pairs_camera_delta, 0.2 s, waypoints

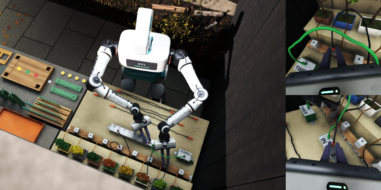R 33 306 1749, 33 85 42, -88 44 -20, 19. L 147 435 1662, 8 92 39, -99 12 -7, 19. Base. Camera 1793, 2 -39 -92

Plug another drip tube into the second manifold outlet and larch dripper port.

R: position x=-10 y=-31 z=-15 rotation rx=-0.1 ry=+0.0 rz=+0.1 | L: position x=-2 y=-31 z=-12 rotation rx=-0.1 ry=+0.0 rz=+0.0 | base forward=+0 left=+0 turn_left=+0.0
